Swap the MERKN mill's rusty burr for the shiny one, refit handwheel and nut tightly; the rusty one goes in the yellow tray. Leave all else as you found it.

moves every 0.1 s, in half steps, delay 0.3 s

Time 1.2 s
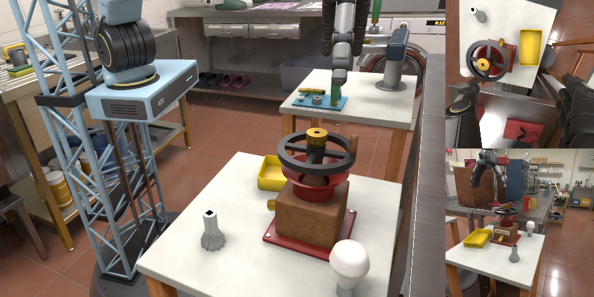C529 R553545411500600500532500595152t500408676i530590678m500590678r470590678e460432463

hold
Ri500503499r500503499
Ri500513494r500513494
Ri500520490r500520490
Ri500528483r500528483
Ri500522485r500522485
Ri500512491r500512491
Ri500506494r500506494
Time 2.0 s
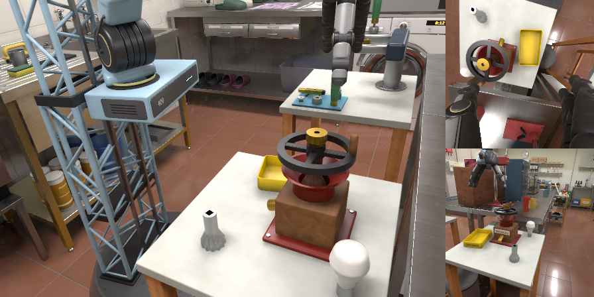C529 R553545411500600500532500595152t500408676i530610669m500590678r470610669e460432463

hold
hold
R496500495500504500500t500504500m500497500
R490500486500510500500t500507500m500493500
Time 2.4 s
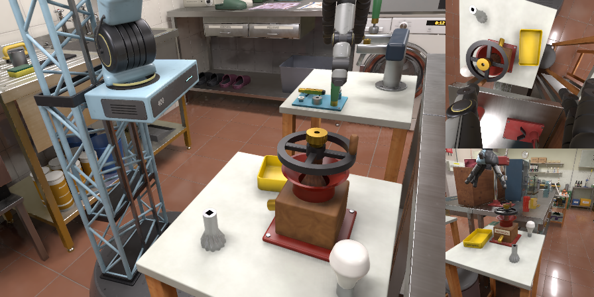C529 R553545411500600500532500595152t500407676i530621661m500590678r470621661e460432463

R484502477500522500500t500510500m500490500
R481502471500538500500t500510500m500490500
R479502470500550500500t500510499m500490499
R479502470500552500500t500508499m500490499
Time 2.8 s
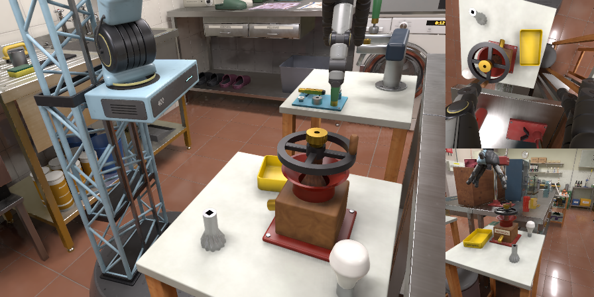C529 R551546408500600500540500592145t500414676i530619662m500583679r470619662e459432463

R478502468500552500500t500507499m500489499
R479502467500552500500t500506500m500489500
R479502470500552500500t500507500m500489500
R479502470500552500500t500507500m500489500
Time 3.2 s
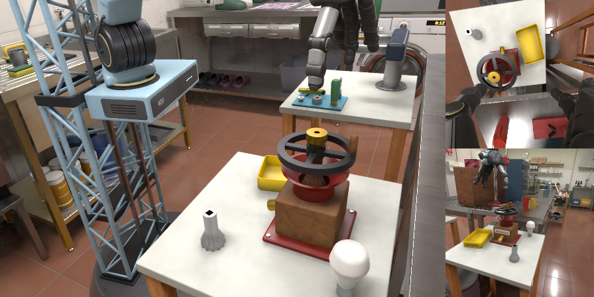C529 R547546402500600500570500571122t500425676i530619662m500570678r470619662e459432462

R479502470500552500500t500508500m500489500
R478502468500552500500t500509500m500489500
R478502468499552502500t500509500m500488500
R479502470499552502500t500509500m500488500
